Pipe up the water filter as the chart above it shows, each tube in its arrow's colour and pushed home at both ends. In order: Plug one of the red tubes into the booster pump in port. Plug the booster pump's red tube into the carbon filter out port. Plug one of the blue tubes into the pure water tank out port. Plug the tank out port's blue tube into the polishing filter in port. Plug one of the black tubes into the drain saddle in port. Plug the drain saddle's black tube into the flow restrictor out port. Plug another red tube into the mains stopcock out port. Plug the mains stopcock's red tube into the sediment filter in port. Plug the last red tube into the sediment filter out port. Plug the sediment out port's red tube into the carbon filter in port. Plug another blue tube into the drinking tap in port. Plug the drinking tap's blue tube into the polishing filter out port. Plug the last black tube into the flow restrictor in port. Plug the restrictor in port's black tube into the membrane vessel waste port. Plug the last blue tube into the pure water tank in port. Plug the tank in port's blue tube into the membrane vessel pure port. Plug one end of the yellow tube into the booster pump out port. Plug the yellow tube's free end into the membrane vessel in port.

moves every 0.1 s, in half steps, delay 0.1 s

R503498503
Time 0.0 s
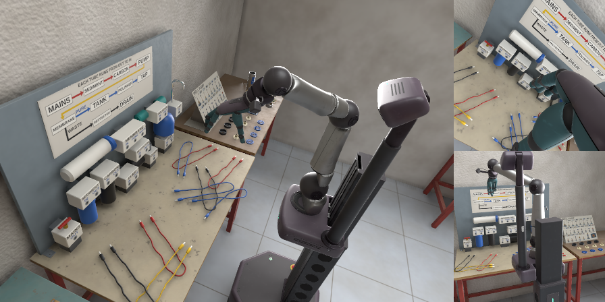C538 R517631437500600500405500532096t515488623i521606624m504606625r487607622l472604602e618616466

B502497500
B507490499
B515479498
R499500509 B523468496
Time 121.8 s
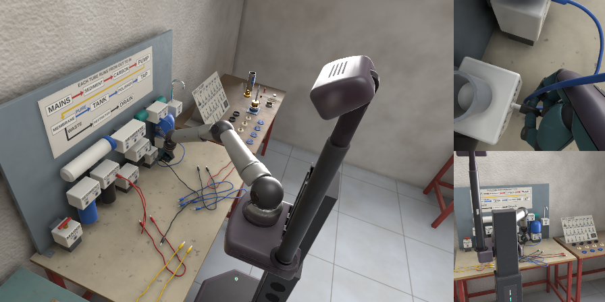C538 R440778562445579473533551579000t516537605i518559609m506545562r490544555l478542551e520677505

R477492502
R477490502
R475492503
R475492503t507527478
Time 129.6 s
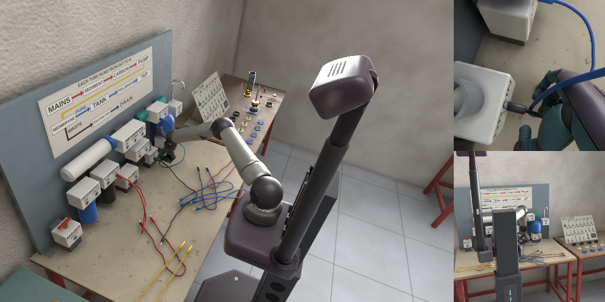C538 R445777561444580477540550577025t516519606i516575608m507543574r490540566l479539559e521671505

R603482460
R626480452502498499500
R636480446506494499500
R639480444513488499500
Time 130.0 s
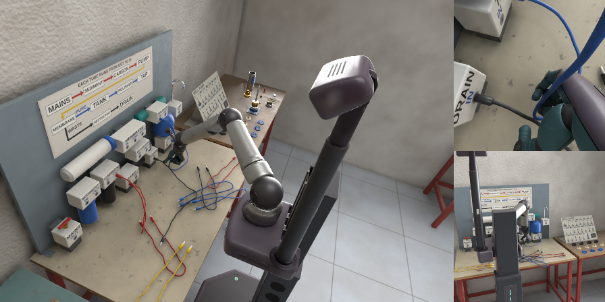C538 R461775555445580478540549578024t516519607i516574608m507543574r490540566l479539559e529657505

R638482440522482499500
R634482438526476499500
R632480437529474502500e391428398
R632472437528474503500
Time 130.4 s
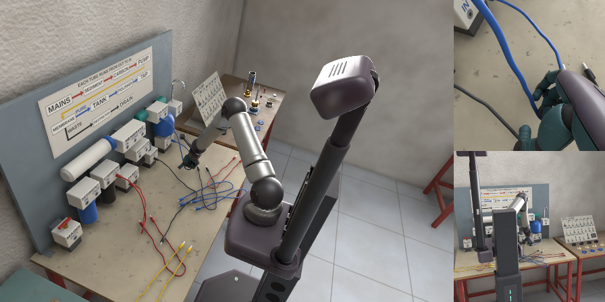C538 R481773546447583482531539587024t516519607i516574608m507543574r490540566l479539559e524642496

R632466438528476505500
R628466443523482503500m499500502
R602464454520488504500
R568474470
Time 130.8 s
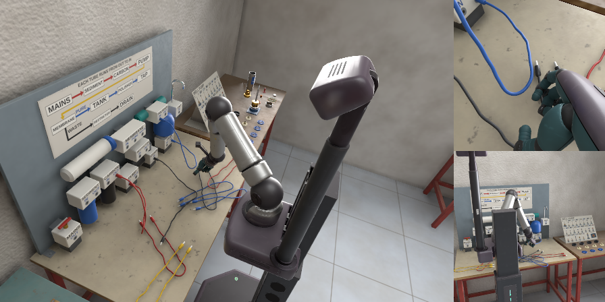C538 R500768538447584486520528594024t516519607i516574608m506543575r490540566l479539559e512638484

R538486483
hold
R507498497500498500500
hold
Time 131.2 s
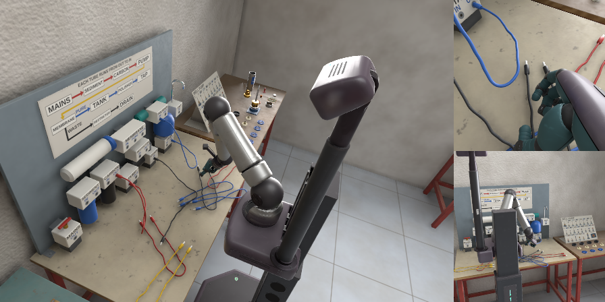C538 R504766536447584488519526595024t516519607i516574608m506543575r490540566l479539559e511638483

hold
hold
hold
hold
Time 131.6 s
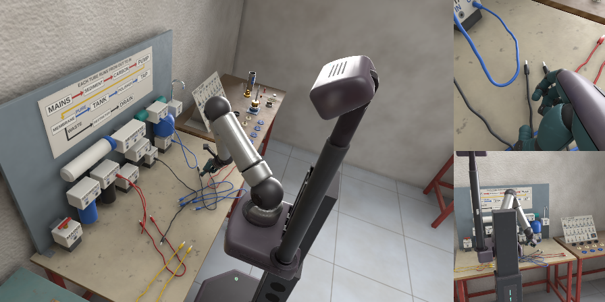C538 R504766536447584487518526595024t516519607i516574608m506543575r490540566l479539559e511638484

R505470496t501504500i501495500e520470491
R509438491e538438477
R515392480500496496500t500504500i500495500e566394451
R518362466500490491500i500498500e591366424
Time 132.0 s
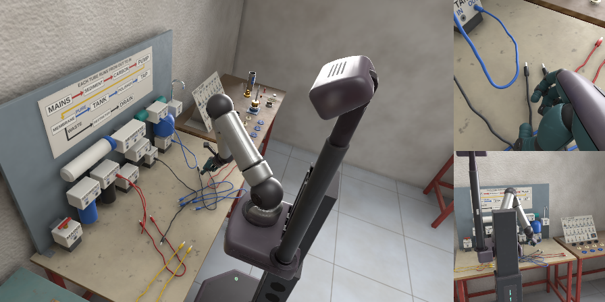C538 R505760535447584487518526595019t517523607i517570608m506543575r490540566l479539559e516631481

R514352452500484485500
R511358440501480482500t500500499i501497499m500500499
R507374438502478479500t500502500i500499500
R503396439504476479500t501504499i501495498r500500499
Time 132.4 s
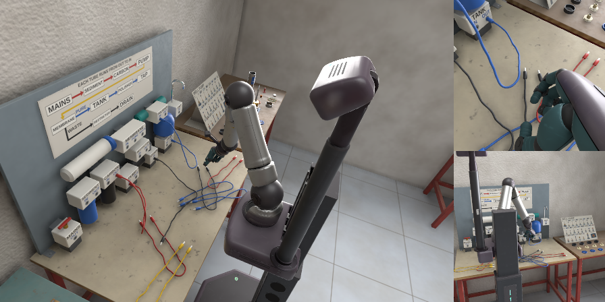C538 R507739527455588483512525596016t517524606i518568607m506543574r490540566l479539559e532610467

R499416444506476480500t500501500i499501500r501500500
R497430444506478480500r501500500
R493440442504478480500r500500501
R491446432504476480500r499500500
